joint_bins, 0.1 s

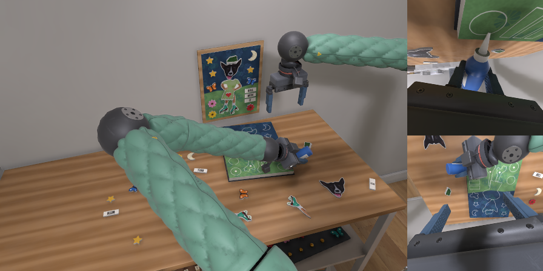R joints 104 34 -88 103 -77 97 -109, 739 -60 274, 0 0 -100, 0 100 0, 110. L joints 109 28 -127 116 36 -3 38, 681 -121 63, 15 -82 -55, 95 -3 30, 37. Torso joints 558. Base. Camera 5 417 835, 76 -19 -63, -29 -96 -7

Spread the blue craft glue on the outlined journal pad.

128 128 128 128 128 128 128 255 128 128 128 128 128 128 128 75 128 128 128 128
